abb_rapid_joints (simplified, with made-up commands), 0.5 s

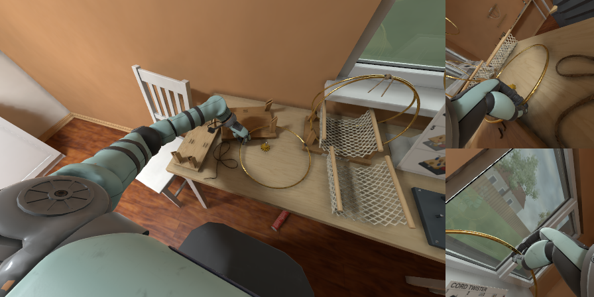R joints 82 52 0 97 62 -131 72, 569 -378 1367, 57 -26 -78, 71 -34 62, 0, tips 11 39 103, 18 42 105, 3 40 104. L joints 51 38 -43 66 118 -77 -58, 543 148 779, 8 -11 -99, 6 99 -10, 0, tips 12 -38 103, 17 -44 105, 3 -43 104. Torso joints 240. Base. Head 24 49. Camera 132 32 1353, 50 27 -83, 40 -91 -5
T_ROB_R: MoveAbsJ [82.4,51.9,0.0,97.1,62.3,-131.4,72.3], v10, fine, tool0;
T_ROB_R: g_MoveTo 0.0;
T_ROB_R: Set_thumb [11.4,38.7,102.7];
T_ROB_R: Set_index [17.8,42.3,104.7];
T_ROB_R: Set_middle [3.2,39.8,104.3];
T_ROB_L: MoveAbsJ [50.6,37.7,-42.9,65.9,118.3,-76.7,-57.5], v10, fine, tool0;
T_ROB_L: g_MoveTo 0.0;
T_ROB_L: Set_thumb [12.4,-38.0,103.2];
T_ROB_L: Set_index [17.4,-43.6,104.7];
T_ROB_L: Set_middle [3.4,-42.9,103.5];
Set_torso [239.8];
Set_base [0.0,0.0,0.0];
Set_head [23.9,48.8];

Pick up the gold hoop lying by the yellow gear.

T_ROB_R: MoveAbsJ [82.5,51.9,0.1,97.1,62.4,-131.5,72.3], v10, fine, tool0;
T_ROB_R: Set_thumb [14.0,49.7,98.1];
T_ROB_R: Set_index [16.7,34.3,101.2];
T_ROB_R: Set_middle [4.0,36.2,102.4];
T_ROB_L: MoveAbsJ [54.6,38.1,-41.5,59.4,124.7,-83.9,-58.3], v80, fine, tool0;
T_ROB_L: Set_thumb [14.9,-50.4,97.8];
T_ROB_L: Set_index [16.8,-35.2,101.4];
T_ROB_L: Set_middle [3.5,-40.7,102.7];
